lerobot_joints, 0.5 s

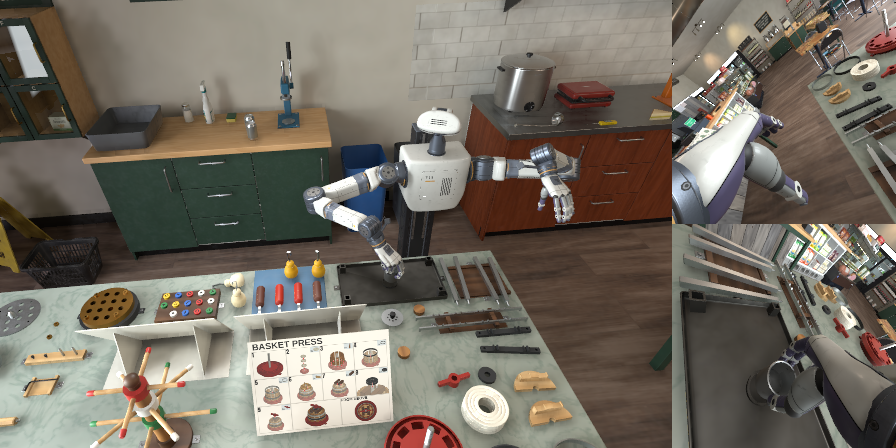R joints 45 77 -45 123 85 -59 -3, 454 -268 77, -2 1 -100, 71 71 -1, 48, tips 15 14 124, 24 77 125, 6 76 125, -10 43 56, -22 42 51. L joints 105 68 -64 121 72 -92 53, 499 300 352, 26 2 -97, -96 -8 -26, 96, tips 15 12 123, 21 -106 124, 4 -106 125, -13 -107 122, -28 -104 102. Torso joints 618. Base. Camera 1623 -580 1274, -78 6 -62, 10 99 -3
{"right_j1.pos": 44.9, "right_j2.pos": 76.7, "right_j3.pos": -45.1, "right_j4.pos": 123.1, "right_j5.pos": 85.2, "right_j6.pos": -59.1, "right_j7.pos": -3.1, "right_grip.pos": 50, "right_thumb_x.pos": 15.2, "right_thumb_y.pos": 13.9, "right_thumb_z.pos": 124.5, "right_index_x.pos": 23.6, "right_index_y.pos": 77.0, "right_index_z.pos": 125.4, "right_middle_x.pos": 6.0, "right_middle_y.pos": 76.1, "right_middle_z.pos": 125.5, "right_ring_x.pos": -9.9, "right_ring_y.pos": 43.0, "right_ring_z.pos": 55.7, "right_little_x.pos": -21.8, "right_little_y.pos": 41.6, "right_little_z.pos": 50.8, "left_j1.pos": 105.0, "left_j2.pos": 68.4, "left_j3.pos": -63.6, "left_j4.pos": 121.3, "left_j5.pos": 72.1, "left_j6.pos": -92.3, "left_j7.pos": 52.9, "left_grip.pos": 100, "left_thumb_x.pos": 15.1, "left_thumb_y.pos": 12.0, "left_thumb_z.pos": 123.1, "left_index_x.pos": 21.1, "left_index_y.pos": -105.7, "left_index_z.pos": 124.2, "left_middle_x.pos": 4.0, "left_middle_y.pos": -106.2, "left_middle_z.pos": 125.3, "left_ring_x.pos": -12.5, "left_ring_y.pos": -106.9, "left_ring_z.pos": 121.6, "left_little_x.pos": -28.1, "left_little_y.pos": -104.4, "left_little_z.pos": 102.2, "t1.pos": 618.3, "forward.pos": 0.0, "left.pos": 0.0, "turn_left.pos": 0.0}

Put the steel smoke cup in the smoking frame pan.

{"right_j1.pos": 43.0, "right_j2.pos": 78.0, "right_j3.pos": -45.7, "right_j4.pos": 123.8, "right_j5.pos": 84.2, "right_j6.pos": -56.5, "right_j7.pos": -3.4, "right_grip.pos": 34, "right_thumb_x.pos": 17.2, "right_thumb_y.pos": 42.5, "right_thumb_z.pos": 118.5, "right_index_x.pos": 22.1, "right_index_y.pos": 61.4, "right_index_z.pos": 122.4, "right_middle_x.pos": 5.8, "right_middle_y.pos": 60.6, "right_middle_z.pos": 121.2, "right_ring_x.pos": -10.4, "right_ring_y.pos": 42.6, "right_ring_z.pos": 55.7, "right_little_x.pos": -21.5, "right_little_y.pos": 41.5, "right_little_z.pos": 50.8, "left_j1.pos": 105.0, "left_j2.pos": 68.4, "left_j3.pos": -63.7, "left_j4.pos": 121.4, "left_j5.pos": 72.1, "left_j6.pos": -92.4, "left_j7.pos": 52.9, "left_grip.pos": 100, "left_thumb_x.pos": 15.1, "left_thumb_y.pos": 12.0, "left_thumb_z.pos": 123.1, "left_index_x.pos": 21.1, "left_index_y.pos": -105.7, "left_index_z.pos": 124.2, "left_middle_x.pos": 4.0, "left_middle_y.pos": -106.2, "left_middle_z.pos": 125.3, "left_ring_x.pos": -12.5, "left_ring_y.pos": -106.9, "left_ring_z.pos": 121.6, "left_little_x.pos": -28.1, "left_little_y.pos": -104.4, "left_little_z.pos": 102.2, "t1.pos": 618.3, "forward.pos": -0.1, "left.pos": 0.0, "turn_left.pos": 0.0}
